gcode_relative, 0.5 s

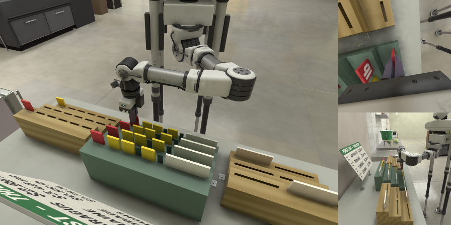R 505 -204 82, -1 -1 -100, -95 31 0, 5. Base. Camera 1110 -39 623, -77 -3 -64, -5 100 1

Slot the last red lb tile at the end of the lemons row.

G91 G1 X0.0 Y-0.2 Z-14.0 A0.0 B0.0 C0.0 S0.0
